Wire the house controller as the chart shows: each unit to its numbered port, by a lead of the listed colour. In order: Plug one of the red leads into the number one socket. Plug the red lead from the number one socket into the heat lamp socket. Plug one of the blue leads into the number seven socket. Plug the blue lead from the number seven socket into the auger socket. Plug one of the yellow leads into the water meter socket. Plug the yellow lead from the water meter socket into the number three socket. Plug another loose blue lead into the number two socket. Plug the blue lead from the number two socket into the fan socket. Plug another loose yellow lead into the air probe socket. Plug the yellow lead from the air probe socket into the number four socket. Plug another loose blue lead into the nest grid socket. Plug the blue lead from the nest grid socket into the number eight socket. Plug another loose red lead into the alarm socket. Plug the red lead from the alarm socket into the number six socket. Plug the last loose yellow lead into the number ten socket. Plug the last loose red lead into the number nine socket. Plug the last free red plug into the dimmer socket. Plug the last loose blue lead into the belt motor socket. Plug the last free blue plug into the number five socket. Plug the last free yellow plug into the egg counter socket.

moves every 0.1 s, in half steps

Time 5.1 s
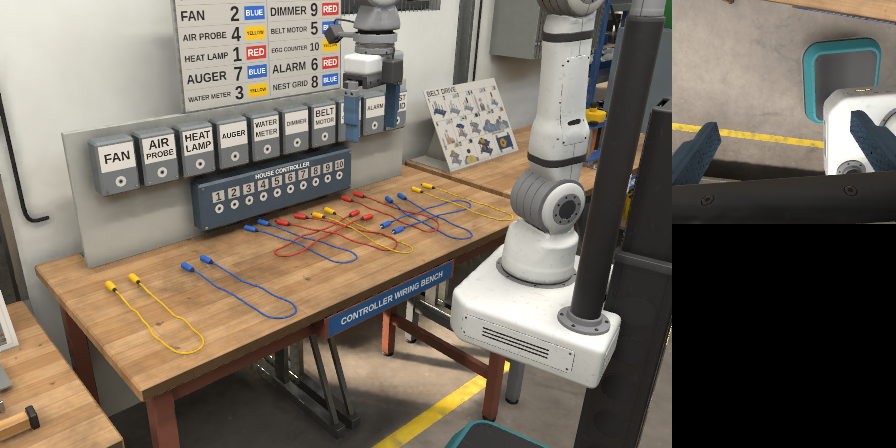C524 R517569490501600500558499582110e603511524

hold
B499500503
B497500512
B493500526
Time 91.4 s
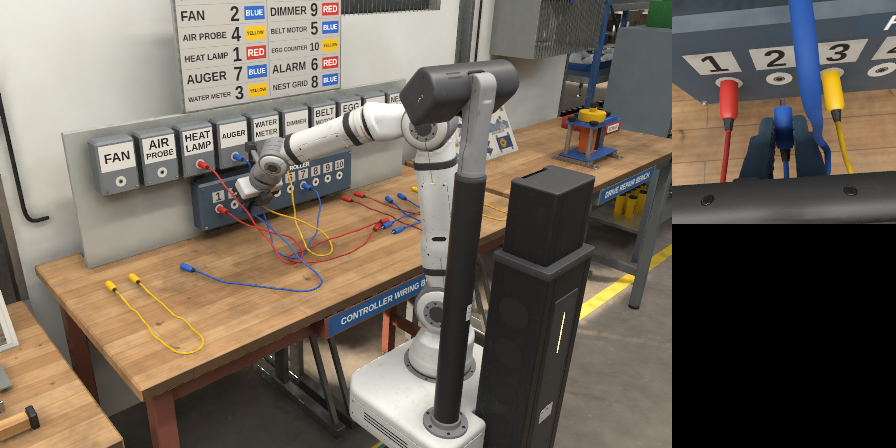C524 R442650600458577549575499566014e547575535

R498504502
hold
hold
hold
R498498500
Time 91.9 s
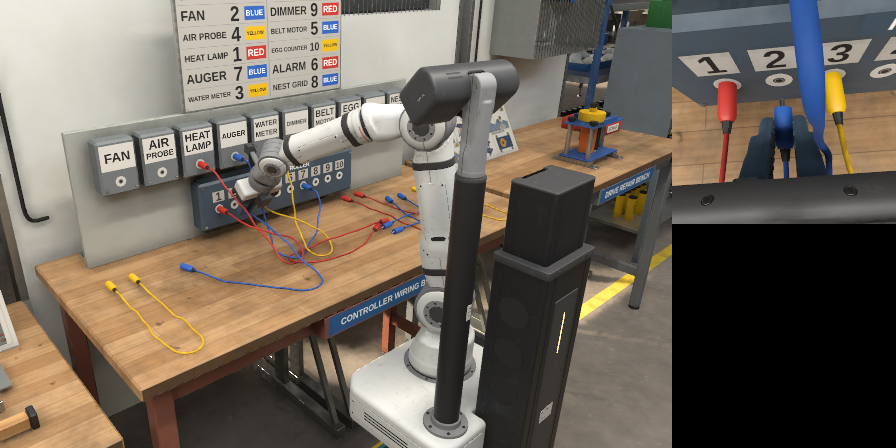C524 R441650600458577549575499566014e546575536

R494496504
R492496504
R492496506
R492496506
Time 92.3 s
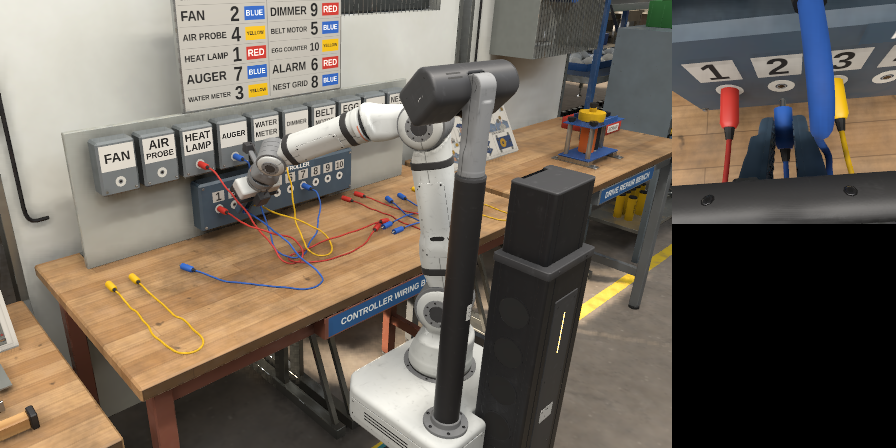C524 R440650601458577549575499566014e545575536

R492498508
R492500508
R492500508
R493498510
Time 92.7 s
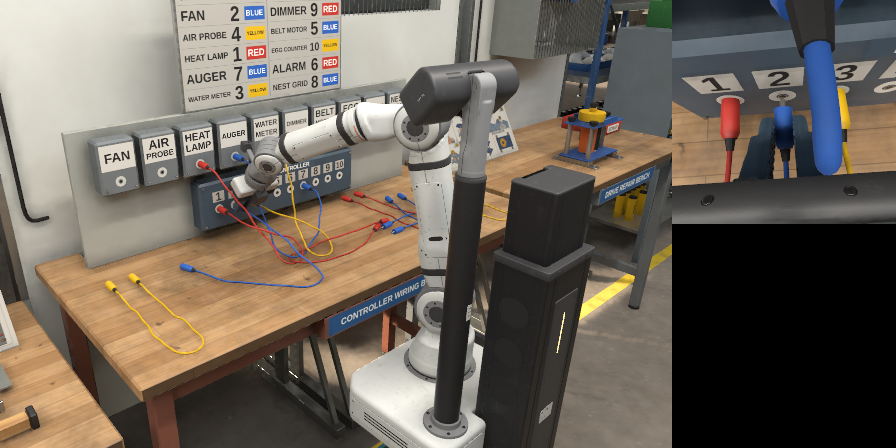C524 R439650602458576549575500566014e544575537

R491498511
R491500511
R491500511
R491500511
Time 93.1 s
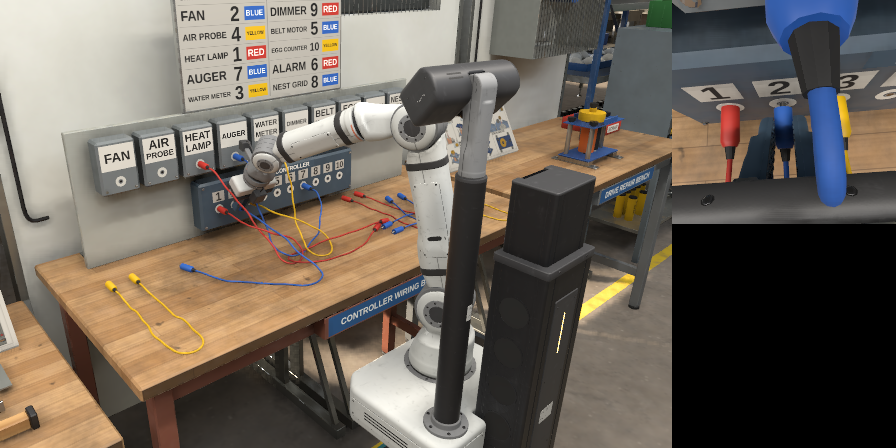C524 R438650603458577548575499566014e542576538

R489500513
hold
hold
hold
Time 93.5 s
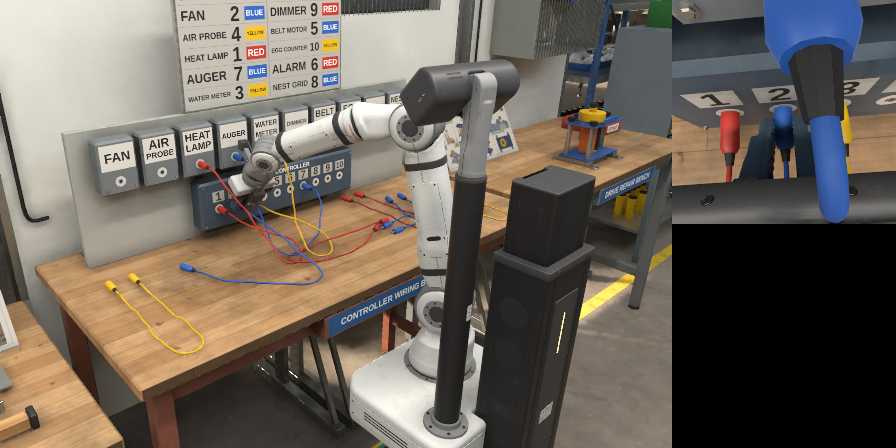C524 R437650604458577549575500566014e541576538

hold
R498500500
R502500498
hold
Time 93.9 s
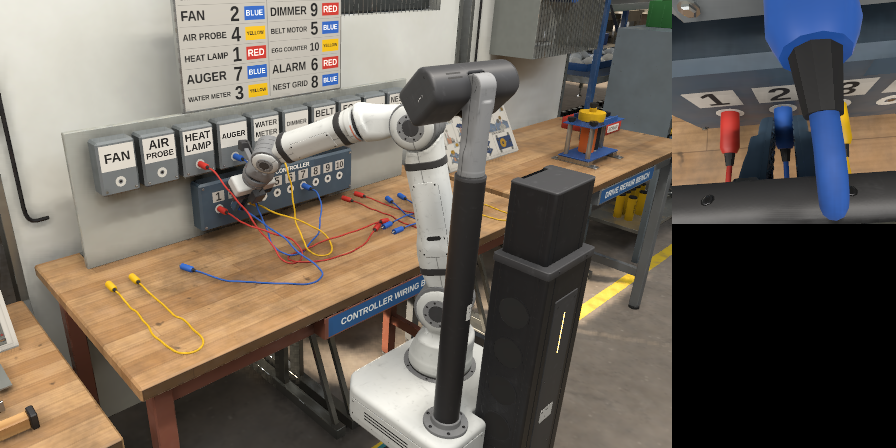C524 R437650604458576549575499566014e542576538

R502500496
hold
hold
R500500500500500500500
hold
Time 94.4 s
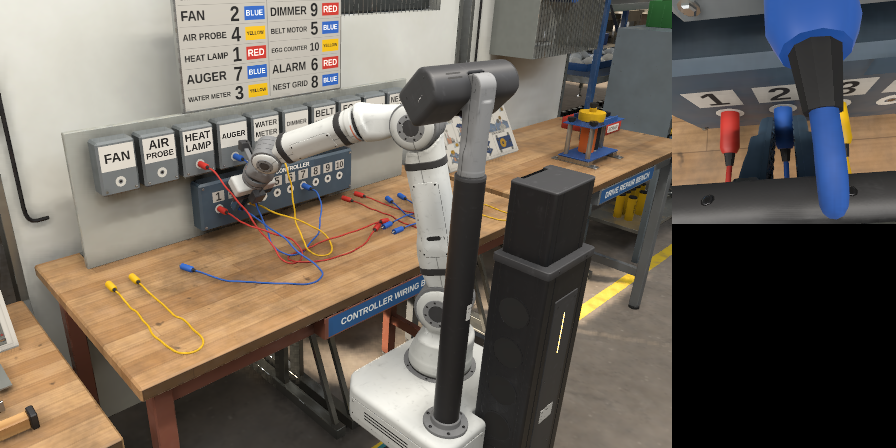C524 R437650604458576549575499566014e542576538

hold
hold
R500500500500500500515
hold
hold
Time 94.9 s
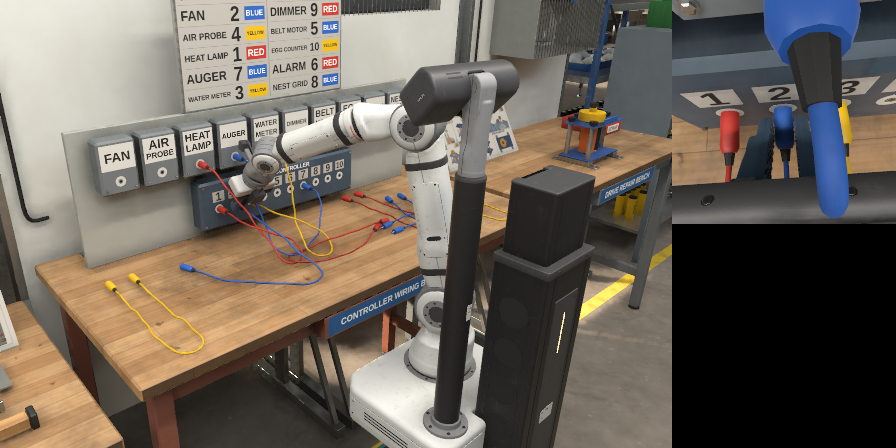C524 R437650604457576550575499566021e542576538

hold
hold
hold
R506494494498500498500
R519478479
